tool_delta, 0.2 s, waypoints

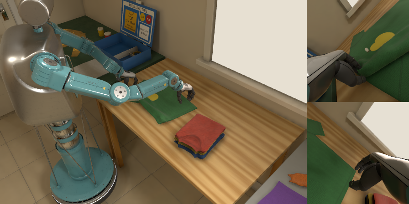R 113 907 1095, 0 100 0, 86 0 51, 38, tips 15 20 125, 21 74 126, 4 73 126. L -208 962 1320, 0 100 0, -83 0 -56, 23, tips 15 -28 125, 21 -65 126, 4 -65 125. Base. Camera 989, -4 64 77, 100 7 0

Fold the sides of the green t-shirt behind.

R501504499500500500513t501494500i500507499m500507499 L500500500500500500523t500509499i500486499m500483499
